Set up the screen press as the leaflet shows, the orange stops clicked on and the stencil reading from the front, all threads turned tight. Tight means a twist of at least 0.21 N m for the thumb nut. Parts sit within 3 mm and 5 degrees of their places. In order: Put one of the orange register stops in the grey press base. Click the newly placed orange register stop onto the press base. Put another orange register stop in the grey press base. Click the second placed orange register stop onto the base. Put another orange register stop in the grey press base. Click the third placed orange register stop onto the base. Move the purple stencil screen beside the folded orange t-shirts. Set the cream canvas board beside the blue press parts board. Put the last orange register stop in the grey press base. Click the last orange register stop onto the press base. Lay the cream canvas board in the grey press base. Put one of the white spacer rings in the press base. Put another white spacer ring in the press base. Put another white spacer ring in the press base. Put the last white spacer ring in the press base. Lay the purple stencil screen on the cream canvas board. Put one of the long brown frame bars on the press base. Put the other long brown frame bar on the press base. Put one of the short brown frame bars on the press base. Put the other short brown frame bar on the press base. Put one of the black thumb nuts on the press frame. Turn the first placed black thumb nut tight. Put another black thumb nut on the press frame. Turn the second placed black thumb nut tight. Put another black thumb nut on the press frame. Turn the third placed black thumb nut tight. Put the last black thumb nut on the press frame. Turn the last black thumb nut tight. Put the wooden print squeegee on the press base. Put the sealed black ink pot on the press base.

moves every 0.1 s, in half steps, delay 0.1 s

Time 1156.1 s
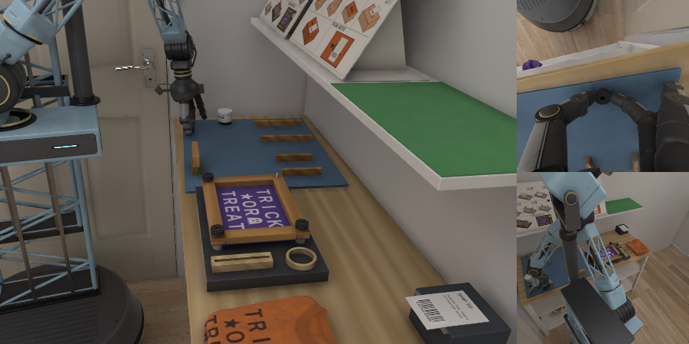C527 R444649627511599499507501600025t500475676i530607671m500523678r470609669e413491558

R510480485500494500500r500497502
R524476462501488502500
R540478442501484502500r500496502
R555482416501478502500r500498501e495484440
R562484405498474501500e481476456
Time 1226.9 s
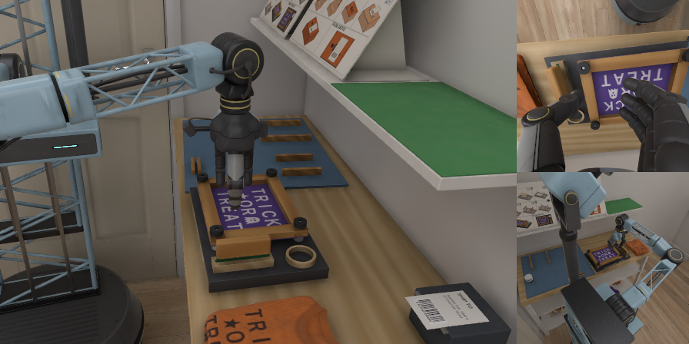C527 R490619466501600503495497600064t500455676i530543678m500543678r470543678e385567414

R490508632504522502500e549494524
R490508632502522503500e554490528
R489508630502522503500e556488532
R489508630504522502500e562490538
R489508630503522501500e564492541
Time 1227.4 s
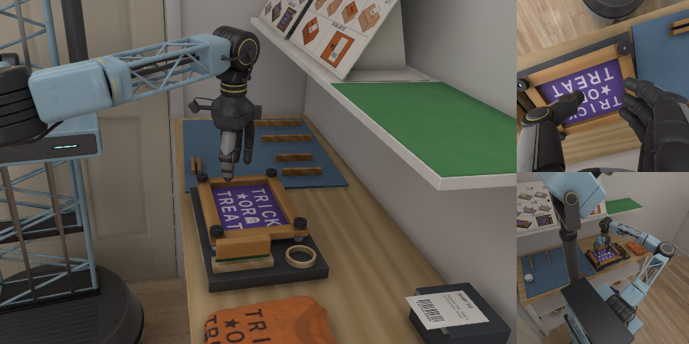C527 R487621501500600504516496599065t500455676i530543678m500543678r470543678e399564421

R491508629501522502500e567490546
R491508629502522503500e568486552
R491508629504522502500e570488559
R489508630503522501500e570488563
R489508630501522502500e571490569
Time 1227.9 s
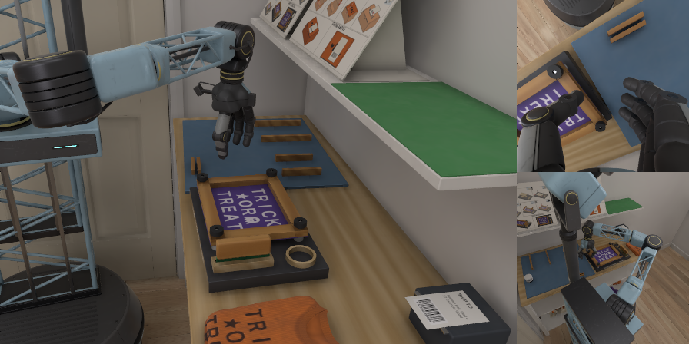C527 R484623536499600505537496593065t500455676i530543678m500543678r470543678e417560435

R491508629502522503500e571490576
R491508629502522503500e569492580
R491506629503522501500e564490585
R489506630503522501500e561492587
R488508628501522502500e559492595
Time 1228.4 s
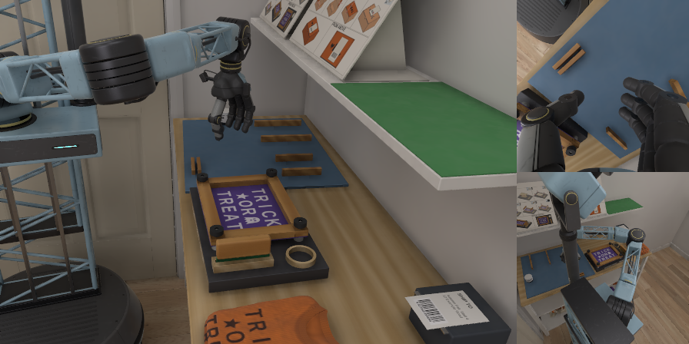C527 R481626571499600505556496583065t500455676i530543678m500543678r470543678e436557457

R490508627501524502500e556492602
R491508629501522502500e551498602
R490506627503522501500e546498605
R489508630503522501500e540498611
R489506630501522502500e534498612
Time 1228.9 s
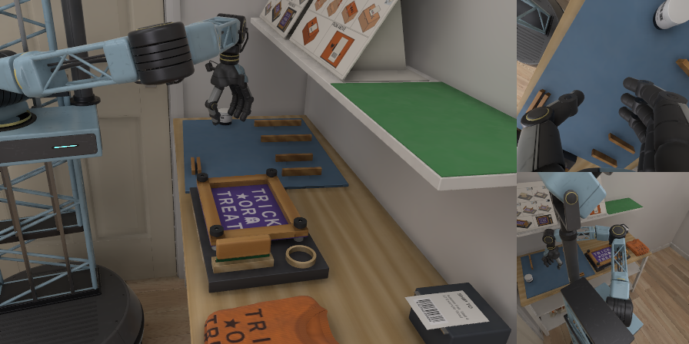C527 R478628606498600506572497569065t500455676i530543678m500543678r470543678e451555486

R490508627501522502500e530502617
R490506627503522501500e524504614
R489506623503522501500e517504611
R491508615501520502500e511506605
R494508596503516501500e506508589
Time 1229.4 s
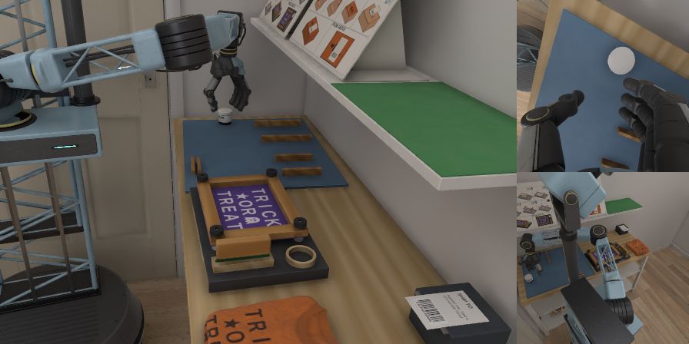C527 R475630640497600507585499552065t500455676i530543678m500543678r470543678e458555518

R494508576502512499500e502508566
R496508549502508499500e500506544
R499510529502504499500e501508525
R500510512502502499500
R499508503
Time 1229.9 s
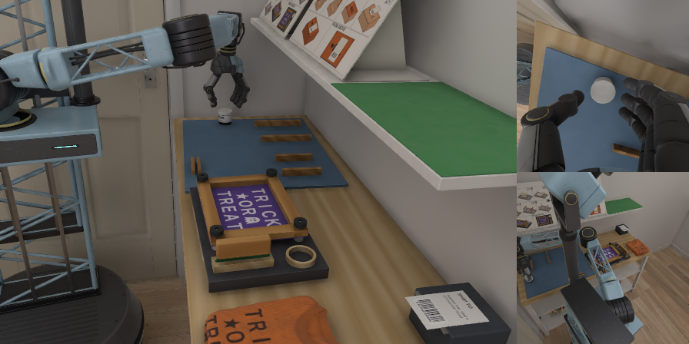C527 R473632656497600508589499545065t500455676i530543678m500543678r470543678e458557536

hold
hold
hold
hold
R500510500
R503522501
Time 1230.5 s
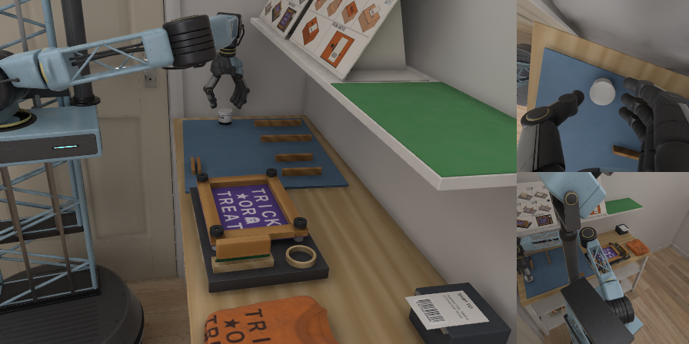C527 R473633656497600508589499545065t500455676i530543678m500543678r470543678e459558536

R503536501
R502544499e507528503
R499538498
R499524498
R499512498
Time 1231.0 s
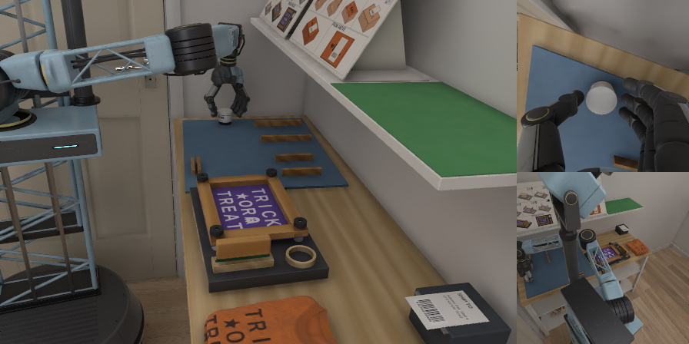C527 R474642656497600508589499545065t500455676i530543678m500543678r470543678e460563536

R500506500
hold
R500500500
Rt500502500i500498500m500498500r500498500
R500500500498502501500t500505500i500494500m500495500r500495500
Rt500509500i500491500m500491500r500491500
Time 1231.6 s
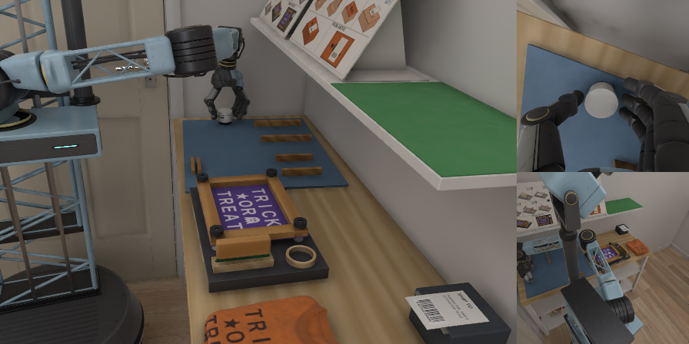C527 R474644656497600508589499545065t500455676i530543678m500543678r470543678e460563536

R498500501500500500500t500511500i500489500m500489500r500489500
R499498498t500501500i500499500m500499500r500499500
Rt500504499i500498499m500499499r500499499
Rt500508498i500497499m500497499r500498499
Rt500517496i500490498m500490498r500491498
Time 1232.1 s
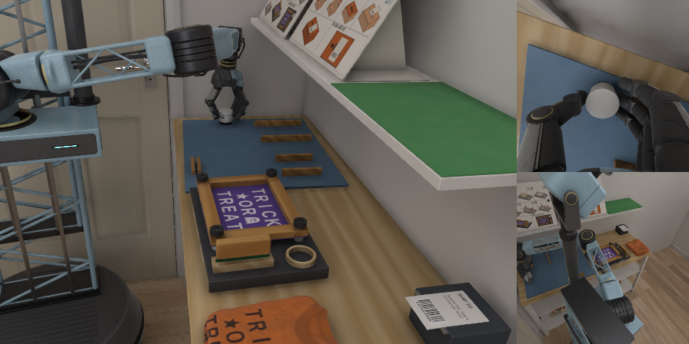C527 R474644656497600508590499544050t500462676i530535678m500536678r470535678e460563536

hold
Rm500489498r500493499
Ri500496499m500485497r500495499
Rt500511497i500497500m500484497
hold
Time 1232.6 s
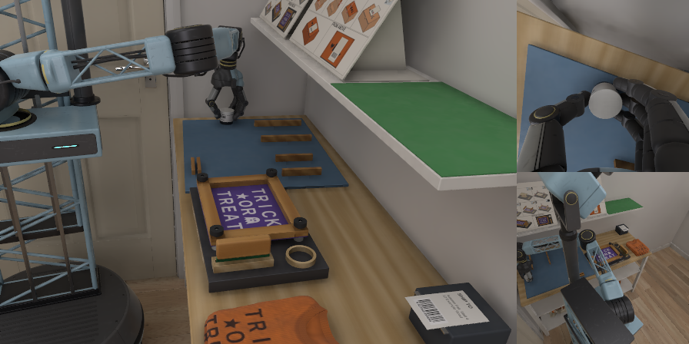C527 R474644656497600508590499544045t500469675i530525676m500537678r470526676e460563536

Rr500498500
hold
R500498500t500512497i500499500m500483497r500498500
R501486502
R501468502
R500444493e496476493
R505426476499502498500t500510498m500484497r500499500e494466478
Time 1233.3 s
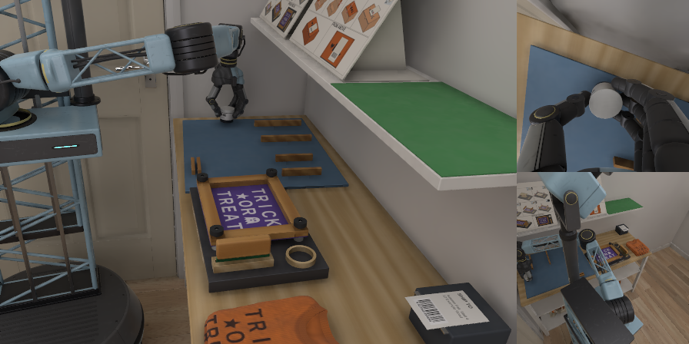C527 R474641656497600508590499544045t500469675i530522676m500537679r470524676e459561537

R514430438499506498500t500509498i500501500m500485497e491458442
R521446402501510497500e490462408
R527470377501514497500t500508498e486472383
R530488370499514498500i500501500r500500501e483484382
R528496371500514500500e479492382
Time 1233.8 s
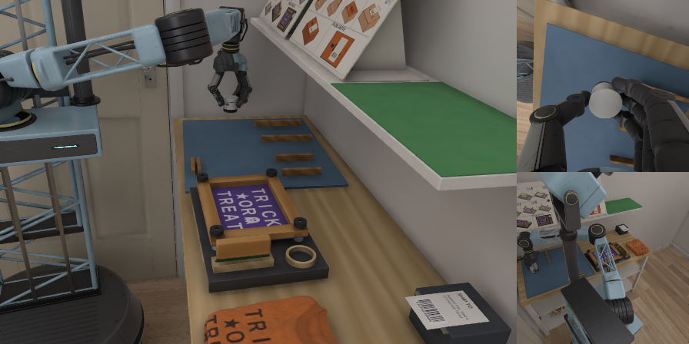C527 R479626637500600508592497538045t500469675i530523677m500537679r470524676e457552518

R530496370502514499500t500507498e473492384
R529496369501514497500i500501500m500486497r500500499e465488386
R527498370499514498500m500487497e461492391
R528498371499514498500t500507499m500486497e458494397
R530496370499514498500m500485496e452494400
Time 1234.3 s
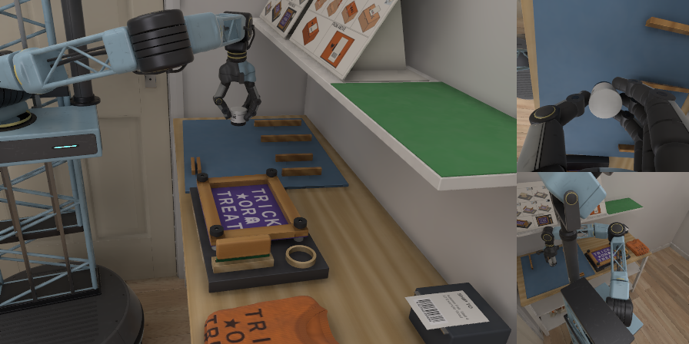C527 R487626602503600509597495526045t500468675i530524677m500537679r470524677e449550486

R528496371501514497500t500508498i500499500e448498401
R528496371501514497500t500509498m500485497e445498407
R530496370501514497500t500510497e444500414
R528496371499512498500e442502418
R528496371501512497500e441504424
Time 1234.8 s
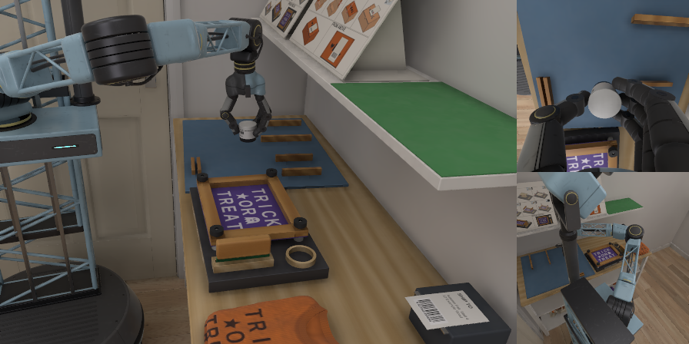C527 R496625567507599509599492513045t500468676i530523677m500536679r470524676e435549459

R530496370501514497500e439504429
R530496370501514497500t500508498e441506435
R528496371501514497500e441506440
R528496371501514497500e445508447
R528496371501514497500e444510449
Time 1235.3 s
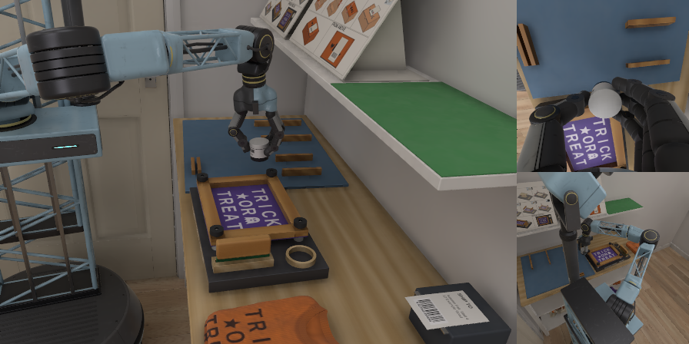C527 R504624532510599510599490500045t500468676i530523677m500536679r470524676e419551440

R528498371501514497500e447512455
R530496370501514497500e454512462
R530496370501514497500e456512466
R528496371502514496500e457514467
R528496371502514496500e462516471
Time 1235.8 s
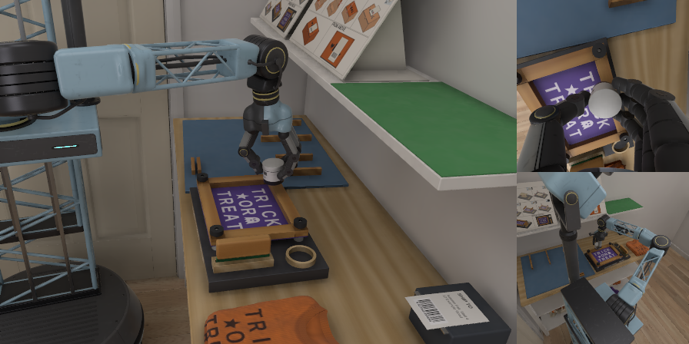C527 R513623497513599510598488487045t500468676i530523677m500536679r470524676e405555428

R528496371501514497500e471514478
R529498373501514497500e478514483
R529498373501514497500e483514487
R527500377502514496500e487514489
R525508390501512497500e493518492
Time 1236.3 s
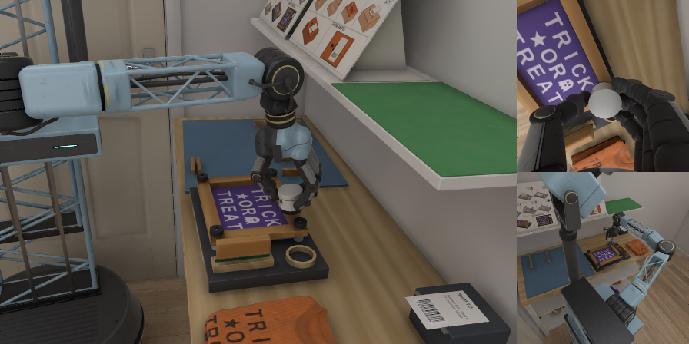C527 R521622463517598511596486474045t500468676i530523677m500536679r470524676e398560422

R518528417501508497500e499522494
R512544449499506498500e499528494
R506542478
R501530495
R501518502499500498500
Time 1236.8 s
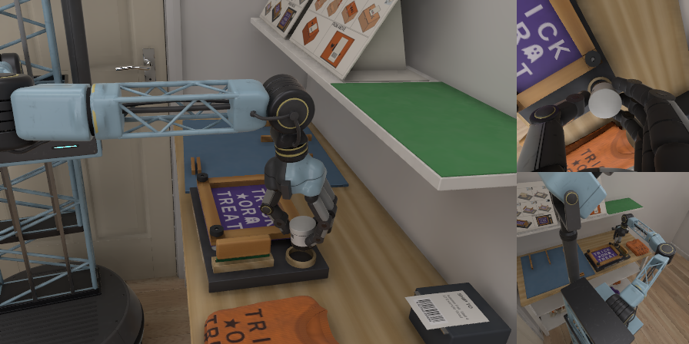C527 R526630443519598512593486467045t500468676i530523677m500536679r470524676e398566420

R500510500
R498504501
R498500501
hold
hold
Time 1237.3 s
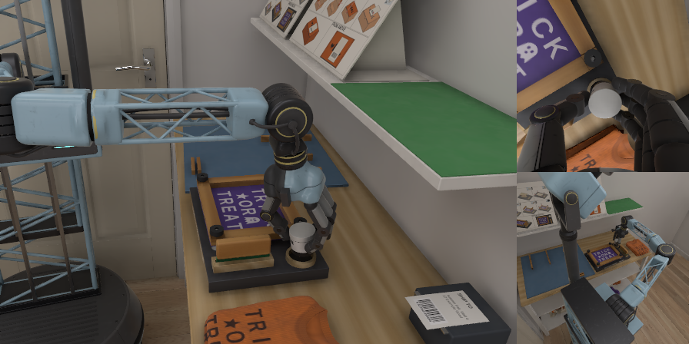C527 R526633444520597511593485467045t500468676i530523677m500536679r470524676e397567420

R498500501497500499500
R498504504493500497500
R498506504492500495500
R499506503495500499500
R500506500498500501500
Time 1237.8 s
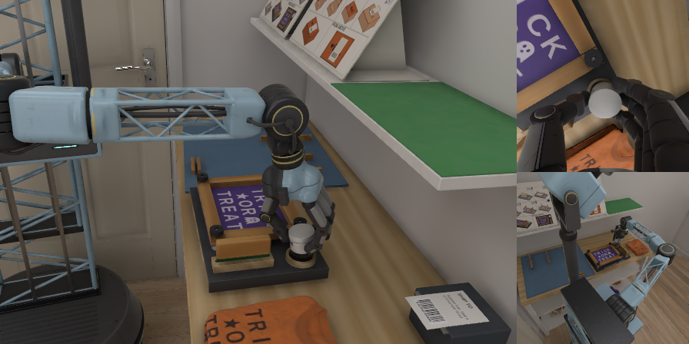C527 R525634444522597507593482468045t500468676i530523677m500536679r470524676e396566420

R501508502
R497506499
R495504499
R495502499
R495502499499500503500e503504501
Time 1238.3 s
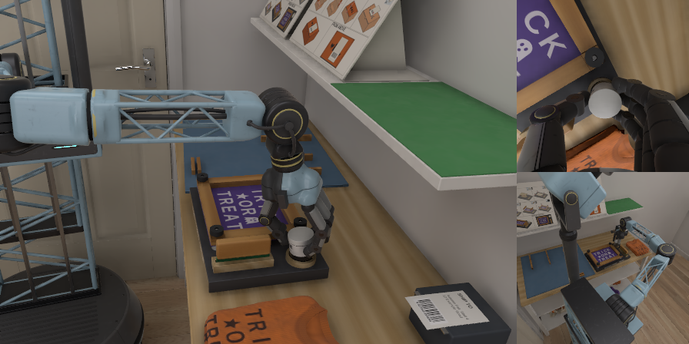C527 R525636444521598507593482468045t500468676i530523677m500536679r470524676e396566420

R498502501499500505500e513502506
R501504502498500508500e521500511
R503504501497500511500
R505506501498500513500
R508506502498500513500
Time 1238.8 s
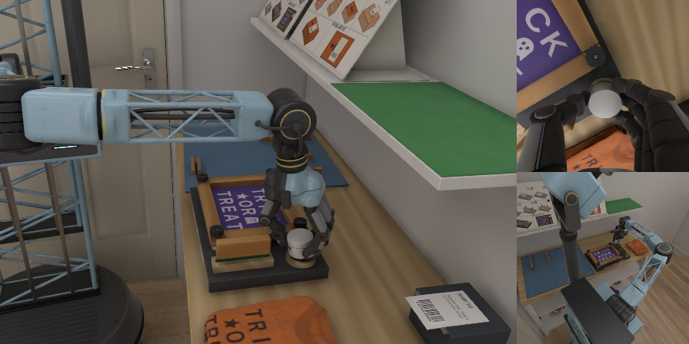C527 R525637444514599505594488468045t500468676i530523677m500536679r470524676e400566422

R505504501497500511500
R504504502496500509500
R503504501497500507500
hold
R500500500
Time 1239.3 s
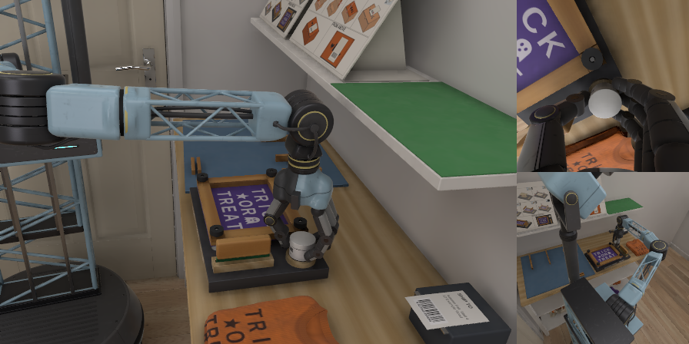C527 R526638444506600503595496468045t500468676i530523677m500536679r470524676e407566427

hold
R500500500
hold
Rt500504499m500492498
R502500499t500501500m500499500
Rt500499500i500501500m500501500r500501500
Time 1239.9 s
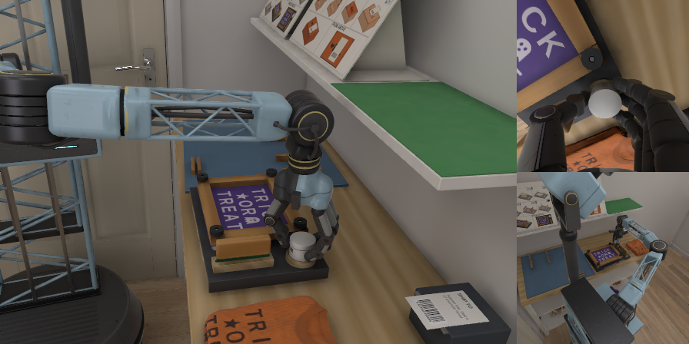C527 R526638444506600503595495468045t500468676i530523677m500536679r470524676e407566427

hold
Rt500499500i500502500m500501500r500502500
Rt500499500i500502500m500501500r500502500
Rt500495500i500506500m500505500r500506500
Rt500491500i500513501m500507500r500512501
Rt500489499i500515501m500508499r500514501
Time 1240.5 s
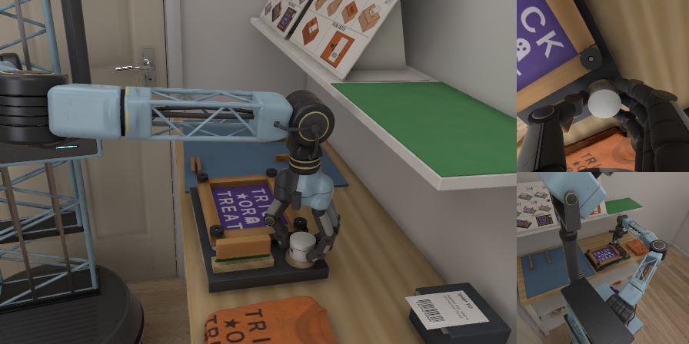C527 R527638444506600503595495468053t500464676i530527677m500540679r470529676e408566427

Rt500493500i500512501m500504499r500511501
Rm500501499
R500498500m500498500r500503501
R501496502m500497500
R503492501i500501500
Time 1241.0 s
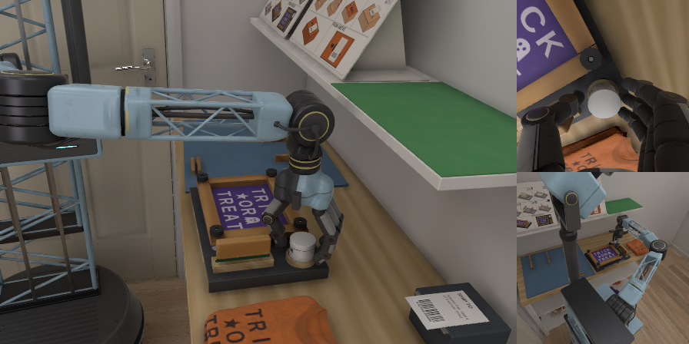C527 R527638444506600503595495468065t500455676i530541678m500544678r470541678e408566427

R500484500
R500470500t500498500i500504500m500502500r500503500e501490502
R498448501t500494500i500507500m500506500r500506500e502482503
R492430498500498500500t500491500i500510500m500509500r500509500e492466502
R471416490498490501500t500489500i500511500m500511500r500511500e474454495
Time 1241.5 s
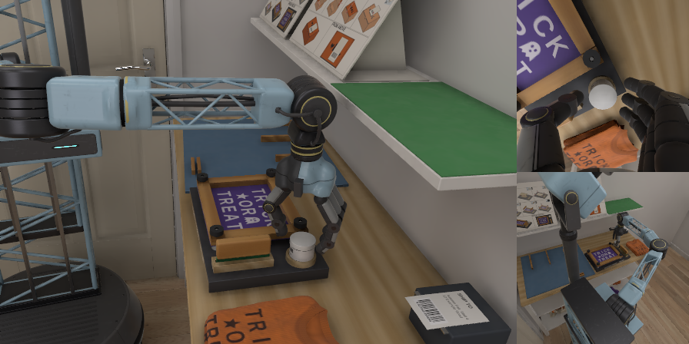C527 R527630444506600503595495468070t500453676i530546678m500546678r470545678e408563427

R447412481498482501500t500488500i500512500m500511500r500512500e458454483
R423428472498476504500t500487500i500512500m500512500r500512500e433458473
R406446467498472504500t500487500i500512500m500512500r500512500e421464465
R399456467498468504500t500487500i500512500m500512500r500512500e413474463
R398460465498468504500t500487500i500512500m500512500r500512500e413476468
